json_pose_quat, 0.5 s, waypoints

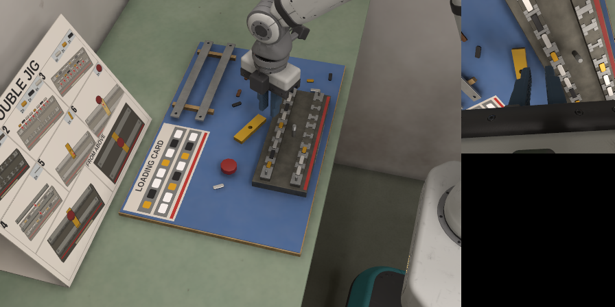R 506 -90 86, 0 0 -100, -94 34 0, 18. Camera 269 738 991, 23 -59 -77, -94 -33 -3
{"arm": {"position": [0.506, -0.090, 0.086], "rotation": [0.001, -0.573, 0.819, 0.002], "gripper": 0.018}}

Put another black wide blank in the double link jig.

{"arm": {"position": [0.592, -0.138, 0.055], "rotation": [0.001, -0.405, 0.914, -0.004]}}
